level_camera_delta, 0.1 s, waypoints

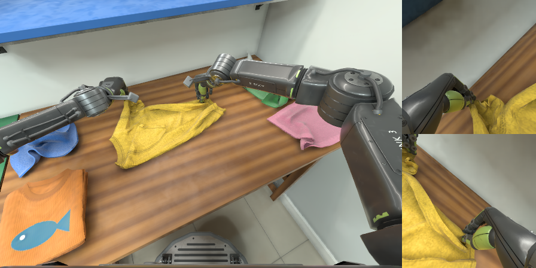R 2 454 542, -3 100 6, -42 -7 90, 0, tips 17 40 125, 22 53 126, 7 51 125, -13 47 122, -28 49 109. L -293 437 529, -4 90 43, 9 43 -90, 0, tips 15 -50 124, 23 -53 126, 3 -47 126, -12 -47 122, -28 -49 109. Base. Head 0 52. Camera 486, 0 78 62, 100 0 0

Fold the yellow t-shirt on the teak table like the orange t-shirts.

R500500500499500499500t504544474i496472486m498488493r500500500l500500500 L512465474501502499500t505463477i495526486m502513492r500500500l500500500 B500500500 E501500
